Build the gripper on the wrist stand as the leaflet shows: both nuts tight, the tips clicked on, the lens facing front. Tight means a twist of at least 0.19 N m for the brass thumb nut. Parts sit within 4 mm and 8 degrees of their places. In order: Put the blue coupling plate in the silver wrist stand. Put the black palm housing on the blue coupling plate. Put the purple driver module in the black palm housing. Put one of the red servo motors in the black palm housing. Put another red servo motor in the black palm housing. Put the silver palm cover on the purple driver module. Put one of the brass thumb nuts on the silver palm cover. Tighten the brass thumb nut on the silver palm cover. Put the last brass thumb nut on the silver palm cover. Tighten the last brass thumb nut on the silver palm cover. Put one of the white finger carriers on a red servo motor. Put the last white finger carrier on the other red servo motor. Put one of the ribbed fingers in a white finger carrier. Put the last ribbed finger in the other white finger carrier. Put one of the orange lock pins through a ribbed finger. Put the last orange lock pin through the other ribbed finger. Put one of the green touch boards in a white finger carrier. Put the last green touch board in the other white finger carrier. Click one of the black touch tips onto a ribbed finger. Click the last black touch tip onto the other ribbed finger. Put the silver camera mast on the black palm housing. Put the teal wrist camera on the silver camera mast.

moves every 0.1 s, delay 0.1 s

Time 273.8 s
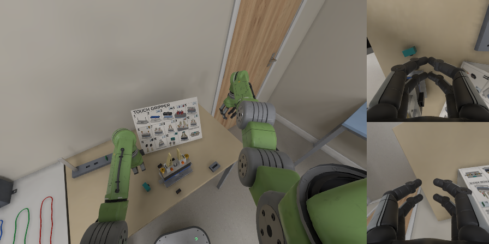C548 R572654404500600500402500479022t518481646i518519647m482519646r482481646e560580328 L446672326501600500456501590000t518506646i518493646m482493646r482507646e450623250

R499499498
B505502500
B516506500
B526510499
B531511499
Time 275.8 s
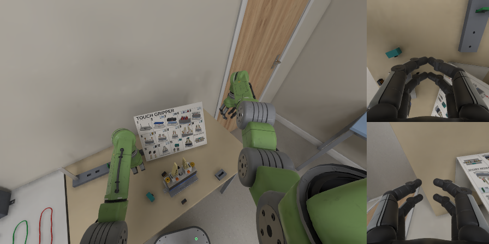C548 R572654404500600501402500479022t518481646i518519647m482519646r482481646e560580328 L444672327500600500456500590000t518506646i518493646m482494646r482506646e449623251

L457503509t500508500i500493500m500493500r500507500
L449506509t500519501i500482501m500482501r500518501
L446508508501499500500t500521501i500479501m500479501r500521501
L446509507t500513500m500485500
L446509507i500493500r500507500
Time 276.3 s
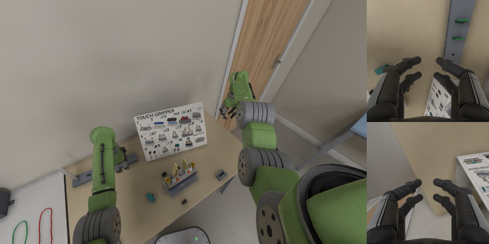C548 R572654404500600500402500479022t518481646i518519647m482519646r482481646e560580327 L420675331502600500455501589034t518526647i518476647m482476647r482524647e443623257

L446509507
L448510508501499501500
L454510508
L464508505t500499500i500501500m500501500r500499500
L475507503
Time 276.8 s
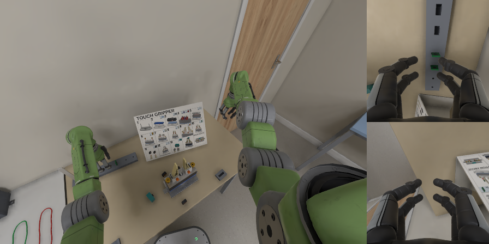C548 R572654404500600500402500479022t518481646i518519647m482519646r482481646e560580327 L393680336502600500454501589040t518528646i518472647m482472647r482528647e431622267

L483509501
L490508500
L496504500
hold
hold
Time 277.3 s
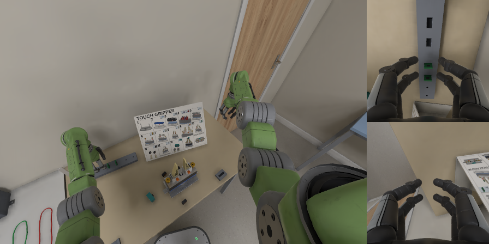C548 R572654404500600500402500479022t518481646i518519647m482519646r482481646e560580327 L386684337501600500454500589038t518527646i518473647m482473646r482527647e426622270

hold
hold
L500509499t500498500i500503500m500502500r500497500
L501518500500500501500i500505499m500504499r500496499
L501521500t500491498i500515496m500514496r500486496
L500519500t500496500i500504500m500504500r500496500
